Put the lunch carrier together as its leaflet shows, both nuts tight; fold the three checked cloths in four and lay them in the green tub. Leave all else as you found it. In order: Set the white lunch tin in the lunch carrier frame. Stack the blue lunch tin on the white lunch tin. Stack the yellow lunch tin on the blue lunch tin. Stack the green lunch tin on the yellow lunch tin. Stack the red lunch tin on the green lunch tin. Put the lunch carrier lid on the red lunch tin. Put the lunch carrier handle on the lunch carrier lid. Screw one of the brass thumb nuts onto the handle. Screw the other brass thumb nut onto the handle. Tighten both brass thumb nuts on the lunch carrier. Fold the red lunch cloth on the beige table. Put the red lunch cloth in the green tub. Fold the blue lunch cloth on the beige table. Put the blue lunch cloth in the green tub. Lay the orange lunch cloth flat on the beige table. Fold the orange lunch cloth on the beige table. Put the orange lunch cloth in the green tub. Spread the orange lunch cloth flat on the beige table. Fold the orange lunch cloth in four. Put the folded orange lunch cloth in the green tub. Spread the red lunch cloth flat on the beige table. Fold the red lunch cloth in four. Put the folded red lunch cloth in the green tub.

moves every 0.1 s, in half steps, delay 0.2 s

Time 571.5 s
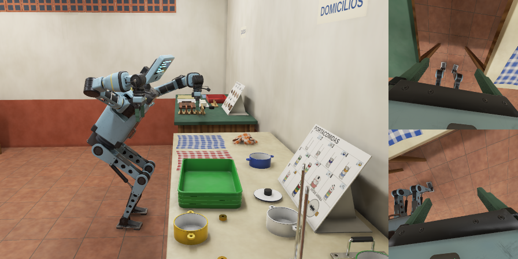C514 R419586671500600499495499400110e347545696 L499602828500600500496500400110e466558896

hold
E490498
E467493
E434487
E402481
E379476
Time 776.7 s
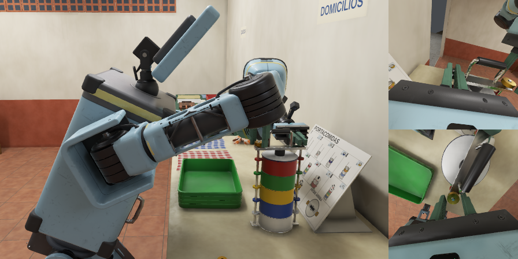C514 R551565482500600500578500437035e533518408 L584563482508509401400500492007e517575577

R502500500
hold
hold
R500500500500500500481
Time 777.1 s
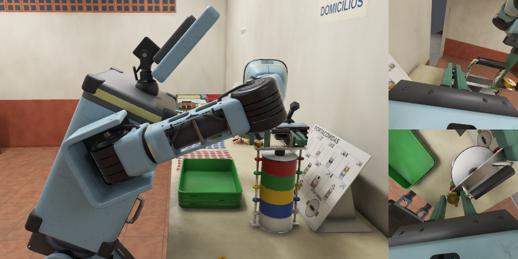C514 R551565482500600500591500458035e534519408 L584563482508509401400500492007e517575577

hold
hold
hold
hold
R500502500
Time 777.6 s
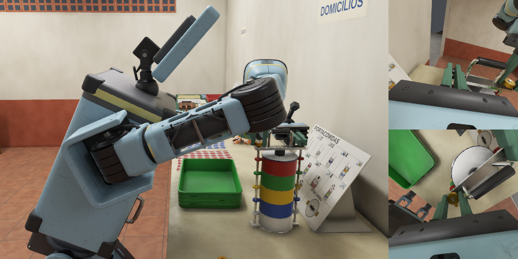C514 R551565482500600500591500458025e534519408 L584563482508509401400500492007e517575577

R500504500500508500500
R500504500500540500500
R500504500500572500500e494484502
R500504500500588500500
R500504500500594500500
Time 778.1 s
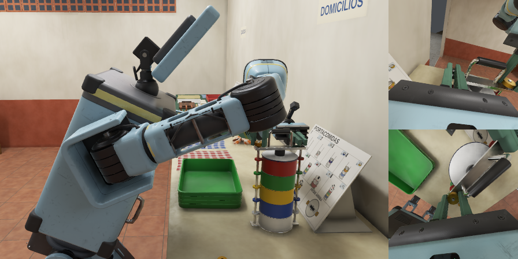C514 R551565482500600500580500441025e534519408 L584563482508509401400500492007e517575577

R500504500500594500500e490478501
R500504500498594500500
R500504500498592500500
R500504500500592500500e488476503
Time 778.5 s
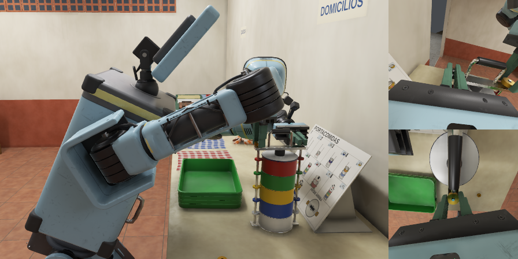C514 R551565482500600500523500403025e532514408 L584563482508509401400500492007e517575577

R500504500500592500500
R500504500498592500500
R500504500498592500500e487478507
R500504500500586500500
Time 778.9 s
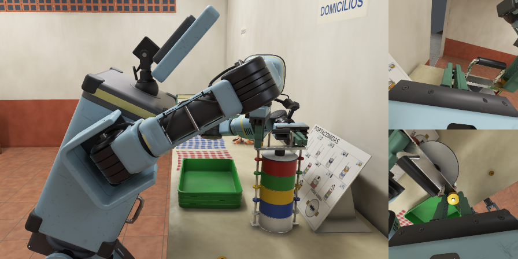C514 R551565482500600500448500415025e529509409 L584563482508509401400500492007e517575577

R500504500500554500500
R500504500500520500500
hold
hold
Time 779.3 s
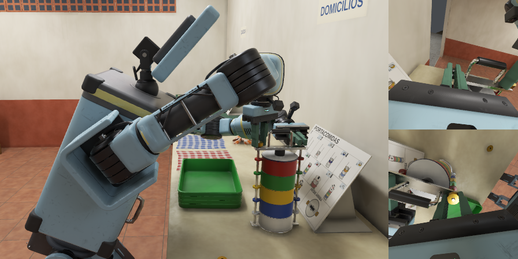C514 R551565482501600500418501443025e527506409 L584563482508509401400500492007e517575577

hold
R500502500500498500510
hold
hold
R502500500500500500500
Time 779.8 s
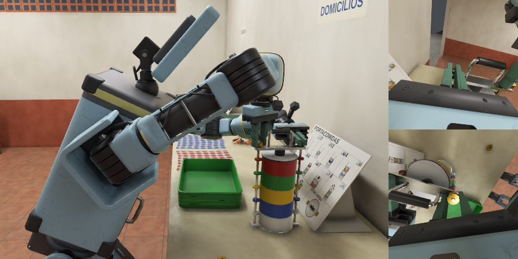C514 R551565482500600500418500443035e527506409 L584563482508509401400500492007e517575577

R502498500500494500500
R500498500500462500500e502504500
R500500500500426500500
R500502500500410500500
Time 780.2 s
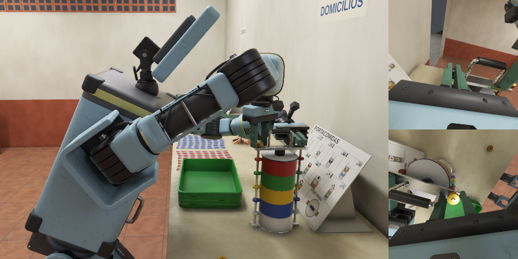C514 R551565482501600500425500434035e527506409 L584563482508509401400500492007e517575577

R502500500500408502500e514524497
R502500500500408502500
R500500500500408500500e510518499
R500502500500408500500
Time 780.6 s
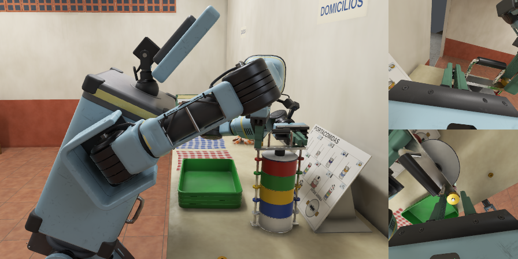C514 R551565482500600500485500401035e530511408 L584563482508509401400500492007e517575577

R500500500500408500500
R500502500500408500500e510522499
R500500500500408500500
R500500500500408500500e508518501
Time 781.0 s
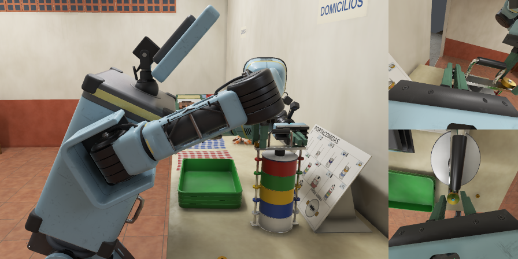C514 R551565482500600500552500414035e533516408 L584563482508509401400500492007e517575577

R502500500500416500500
R502500500500446500500
hold
hold
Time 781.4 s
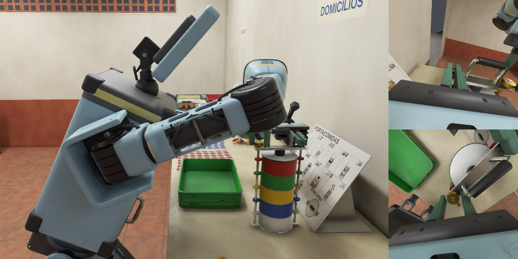C514 R551565482501600500589499454035e534519408 L584563482508509401400500492007e517575577

R500500502500500500500
R500500502500500500481
R500500500
hold
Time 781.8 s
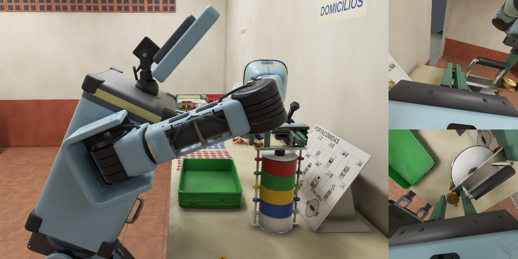C514 R551565482500600499591499458034e534520408 L584563482508509401400500492007e517575577

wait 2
R500502500
R500504500500520500500e496492498
R500504500500558500500
R500504500500584500500
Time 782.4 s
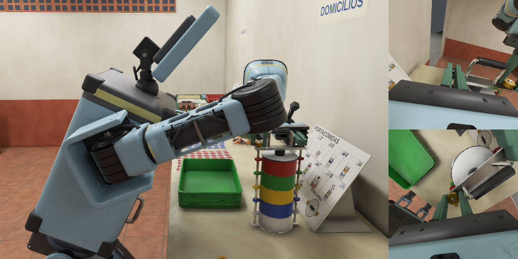C514 R551565482500600499590499457027e534520408 L584563482508509401400500492007e517575577

R500504500500592500500e492482499
R500504500500594500500
R500504500500592500500e490478501
R500504500500592500500
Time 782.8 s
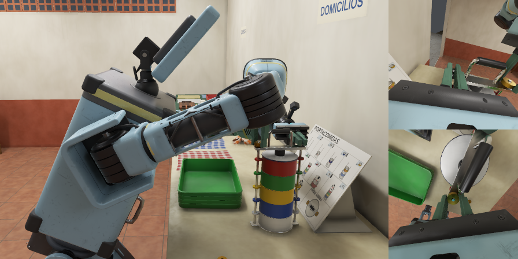C514 R551565482500600500548500412027e532515408 L584563482508509401400500492007e517575577

R500504500500594500500
R500504500500594500500e488476503
R500504500500592500500
R500504500500592500500
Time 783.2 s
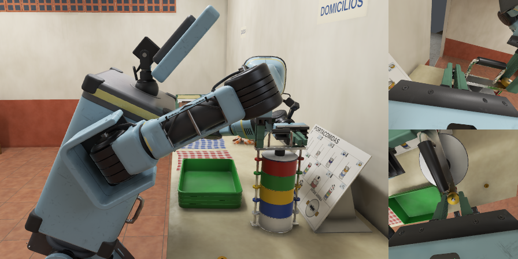C514 R551565482500600500489500401027e531512408 L584563482508509401400500492007e517575577

R500504500498592500500e485476507
R500504500498572500500
R500504500500534500500
hold
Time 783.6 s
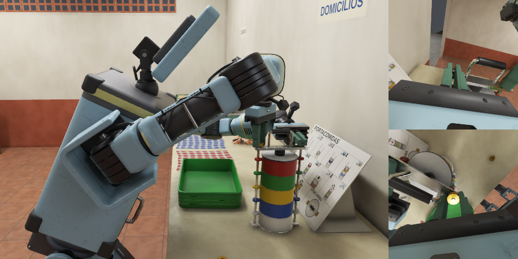C514 R551565482501600500423500436027e527506409 L584563482508509401400500492007e517575577

hold
hold
R500502500500498500510
R500502500500498500509
hold
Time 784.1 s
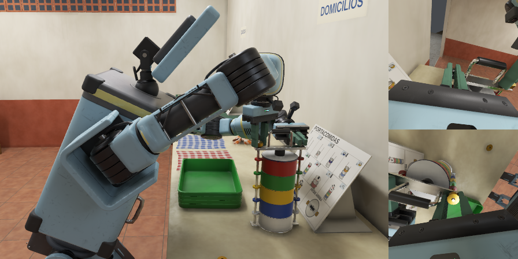C514 R551565482500600500418500443027e527505409 L584563482508509401400500492007e517575577

hold
R502498500500494500500
R502498500500462500500
R500500500500426500500e510516497
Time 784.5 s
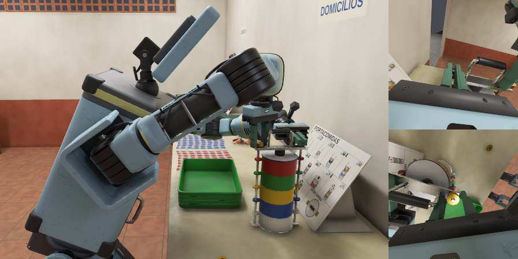C514 R551565482500600500418500442036e527506409 L584563482508509401400500492007e517575577

R500502500500410502500
R500500502500408500500
R502500500500408500500e512522497
R502500500500408500500
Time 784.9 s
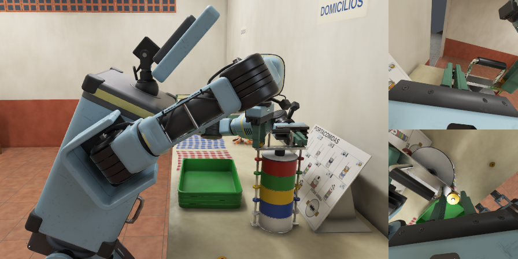C514 R551565482500600500460500409036e530511409 L584563482508509401400500492007e517575577

R500500500500408500500
R500502500500408502500e508520497
R500500500500408500500
R500500500500408500500
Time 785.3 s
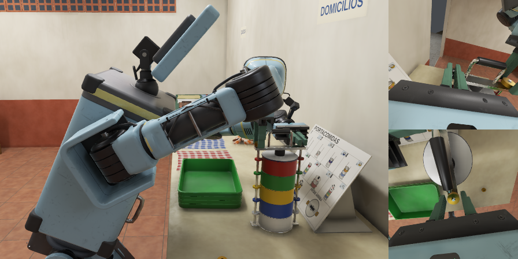C514 R551565482501600500528500404036e532515408 L584563482508509401400500492007e517575577

R500500500500408500500e508518501
R500502500500414500500
R500500500500446500500
hold
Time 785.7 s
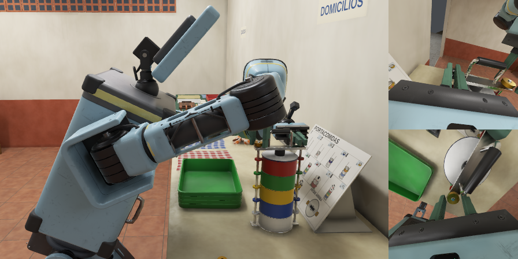C514 R551565482500600500578500437036e533518408 L584563482508509401400500492007e517575578

hold
hold
R502500500500500500481
hold
